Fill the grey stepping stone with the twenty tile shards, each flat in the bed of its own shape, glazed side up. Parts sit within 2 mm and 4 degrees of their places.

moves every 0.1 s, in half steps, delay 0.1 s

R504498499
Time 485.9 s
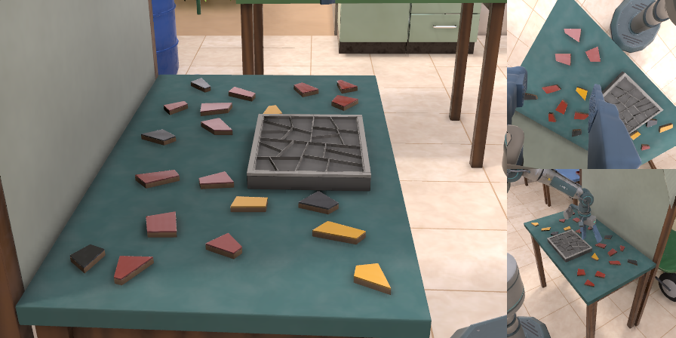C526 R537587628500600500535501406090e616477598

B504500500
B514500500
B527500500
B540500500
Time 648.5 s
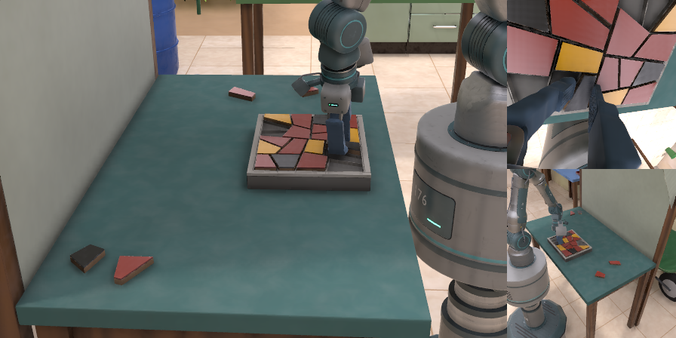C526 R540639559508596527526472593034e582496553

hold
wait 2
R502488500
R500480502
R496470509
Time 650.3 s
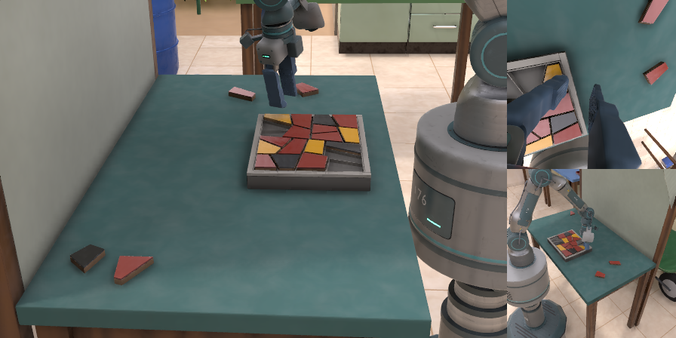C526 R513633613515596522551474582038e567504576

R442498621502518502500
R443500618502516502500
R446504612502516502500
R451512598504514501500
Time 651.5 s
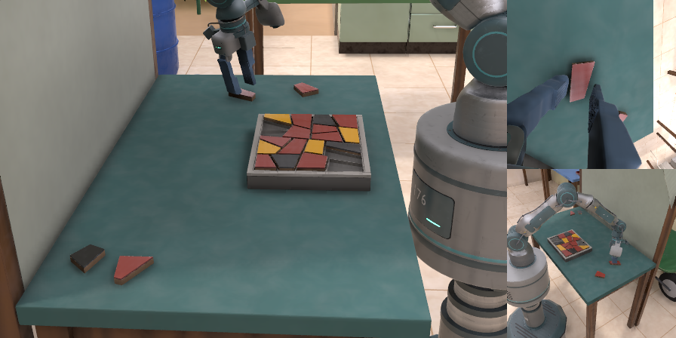C526 R493642653519596520566473570038e548526600

hold
hold
hold
R502496498
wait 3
R503498497
R503502497
R502506500
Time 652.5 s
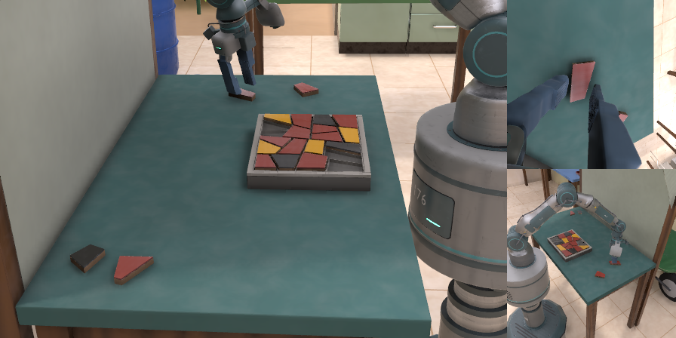C526 R493642653518596520566473570038e548526599

R502508500
R502508500
R503508497
R503508497
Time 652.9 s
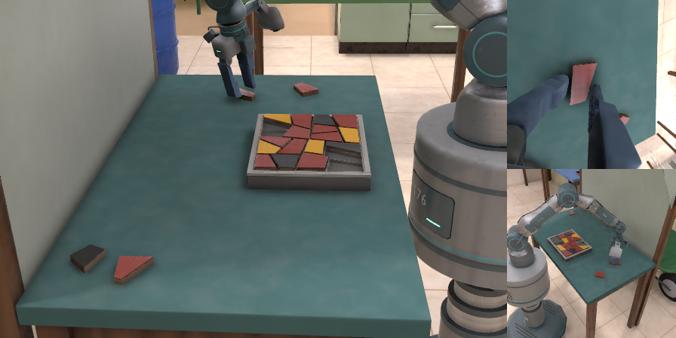C526 R493645653518596520566473570038e547527600

R502506500
R502504500
R502502500
hold
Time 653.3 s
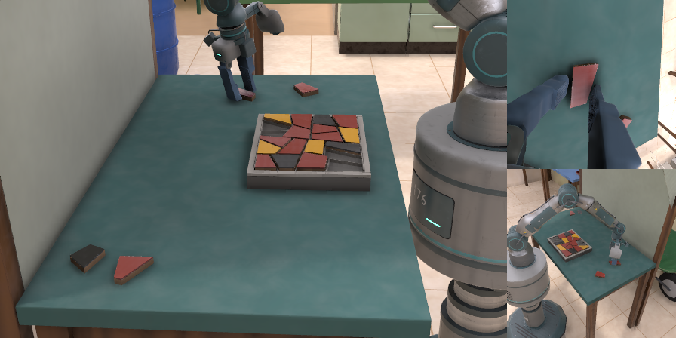C526 R493646653519596520566473570038e547528600

hold
R502498500500498500487
hold
hold
hold
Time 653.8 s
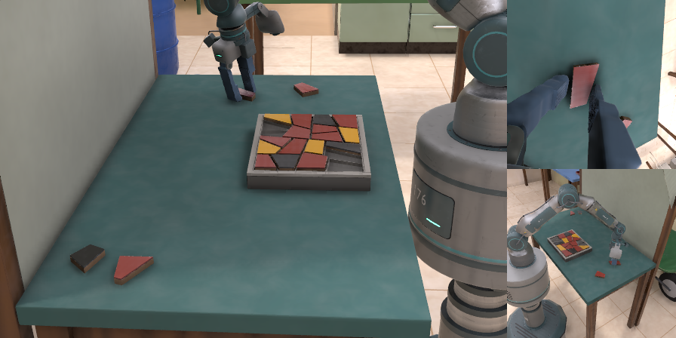C526 R493646653518596520565473571030e547528600

hold
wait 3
R503486497
R507472492
R512456479498500502500
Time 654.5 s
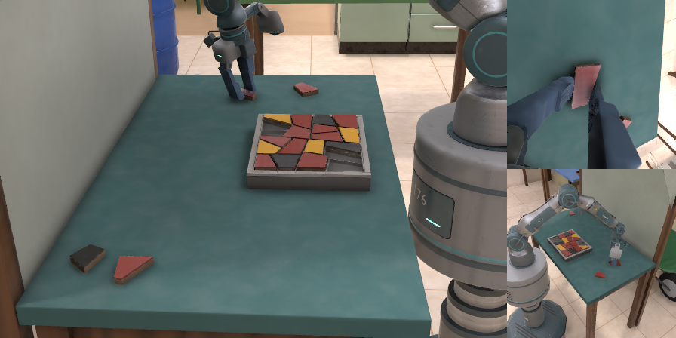C526 R493645653518596520565473571030e548527600

R519448463498498500500
R527444445498496500500
R535450425498496500500
R548464406497494503500
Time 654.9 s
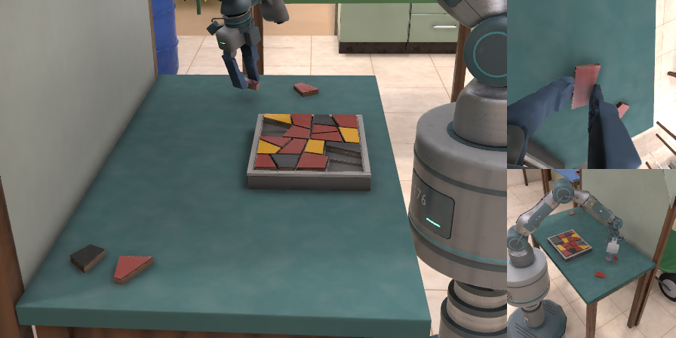C526 R497635644517597520564474572030e555516592

R554480390495494503500
R560490379495492503500
R563496372494492501500
R564498368494492501500
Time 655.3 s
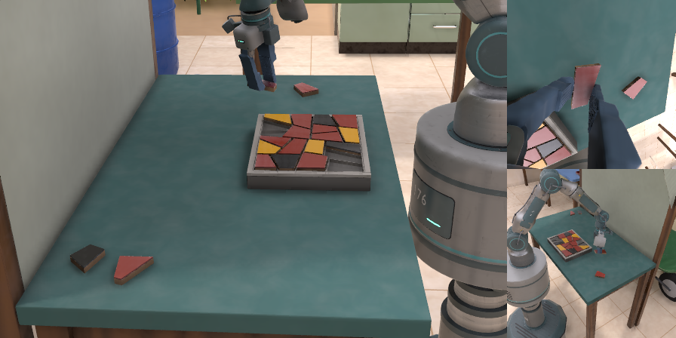C526 R508632621513597519561477576030e566505579

R564498368494492501500
R564496370494492501500
R564498370492492502500
R564498370493492504500
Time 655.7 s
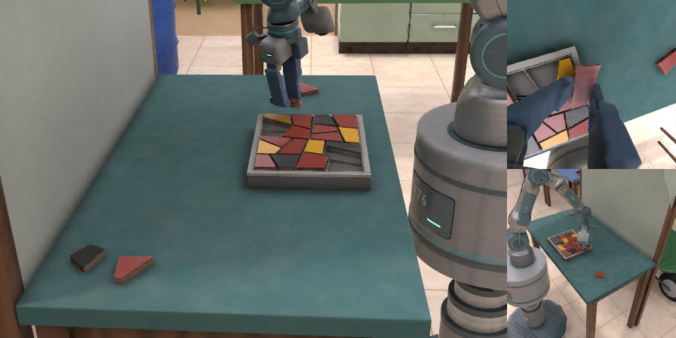C526 R521632594511598517556480580030e578498567

R564498370493492504500
R563498372494492501500
R558498379494492501500
R549500395494494501500
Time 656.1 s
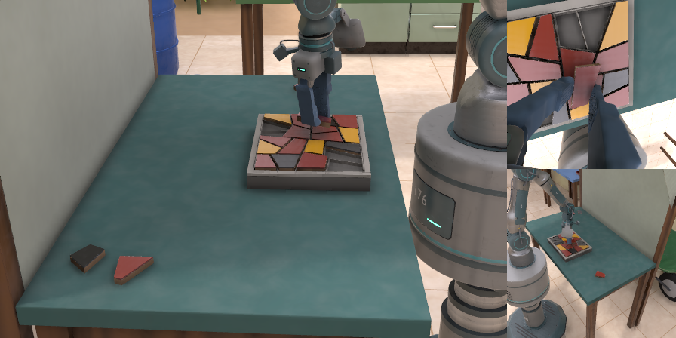C526 R534632567508599515552483584030e589494558

R541502416492496500500
R531508436494496499500
R523512454
R513514473496498501500
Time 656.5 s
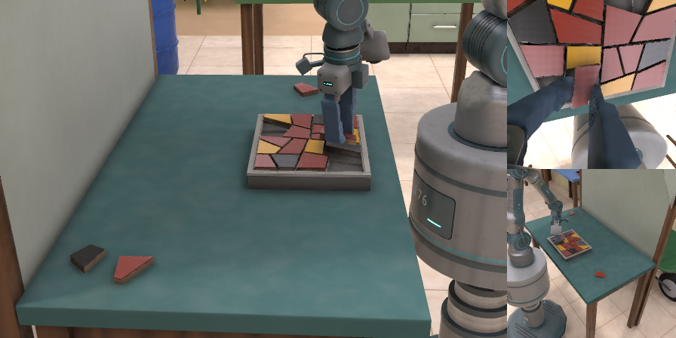C526 R541633551506599512549486586030e592493555

R506512489
R502506498
R502500500
hold
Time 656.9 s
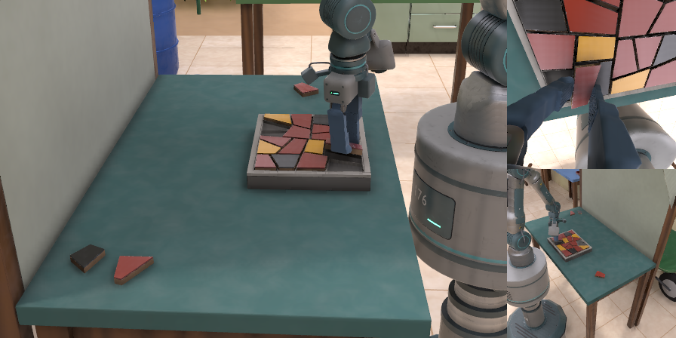C526 R542636549506599511548488587030e591494554

hold
R502500500
R500504500
R500508500
